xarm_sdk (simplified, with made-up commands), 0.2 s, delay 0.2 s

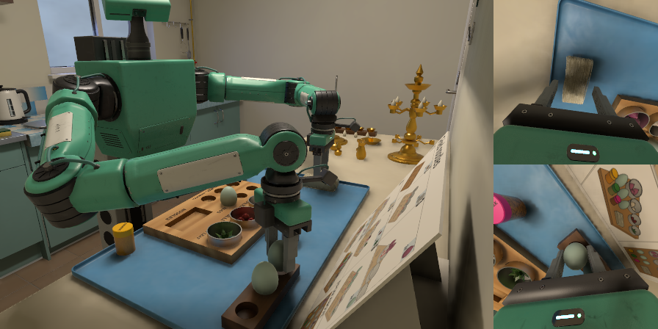R 696 -300 51, 1 0 -100, 86 -50 1, 44. L 614 171 59, 1 0 -100, 4 -100 0, 70. Camera 908 -773 401, -49 82 -32, 86 51 -1
right.set_servo_cartesian([695.8, -300.0, 51.2, 179.7, -0.2, 59.7])
right.set_gripper_position(341)
left.set_servo_cartesian([614.2, 170.7, 58.5, 179.8, -0.4, 2.6])
left.set_gripper_position(538)

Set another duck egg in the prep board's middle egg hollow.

right.set_servo_cartesian([667.5, -269.4, 115.7, 179.6, -0.2, 59.7])
right.set_gripper_position(319)
left.set_servo_cartesian([614.1, 170.8, 58.6, 179.8, -0.4, 2.6])
